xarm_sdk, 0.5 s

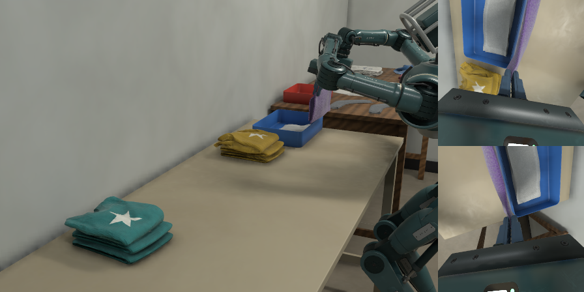R 468 -211 227, 24 5 -97, 97 -1 24, 4. L 471 -2 226, 25 -6 -97, -97 1 -25, 4. Base. Camera -108 2088 676, 41 -86 -30, -90 -44 0
right.set_servo_cartesian([468.2, -210.5, 226.6, 166.1, -2.7, 90.0])
right.set_gripper_position(32)
left.set_servo_cartesian([471.0, -1.9, 226.0, -165.4, -3.0, -91.4])
left.set_gripper_position(33)
base.move(0.0, 0.0, 0.0)

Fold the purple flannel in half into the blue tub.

right.set_servo_cartesian([519.4, -212.1, 226.6, 163.4, -3.0, 90.8])
right.set_gripper_position(0)
left.set_servo_cartesian([519.4, -3.4, 225.8, -163.0, -2.8, -91.0])
left.set_gripper_position(0)
base.move(0.0, 0.3, 0.0)
